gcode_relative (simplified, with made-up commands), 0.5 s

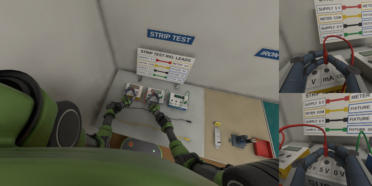R 533 15 94, 97 24 -4, 25 -97 5, 6, tips 0 -11 144, 12 13 146, -12 11 146. L 534 198 97, 99 -12 -4, -13 -97 -20, 6, tips 0 12 144, 12 -13 144, -12 -9 146. Base. Camera 93 17 955, 44 12 -89, 26 -97 0

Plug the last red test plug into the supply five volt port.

T1 G91 G1 X0.4 Y0.0 Z-14.6 A0.0 B0.0 C0.0 S0.0
T2 G91 G1 X0.1 Y0.2 Z-15.1 A0.1 B-0.1 C0.2 S0.0
T2 M100 (thumb) 0.0 3.9 2.5
T2 M100 (index) 0.0 -6.5 4.1
T2 M100 (middle) 0.0 -5.9 4.4
